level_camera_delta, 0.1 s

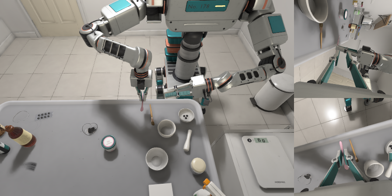R -33 691 517, 0 100 -1, 100 0 -6, 7. L 95 631 499, -96 29 -1, -29 -96 1, 26. Camera 790, -1 80 60, 100 1 0

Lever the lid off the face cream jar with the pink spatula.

R523501515501493500498 L461542500501501501500
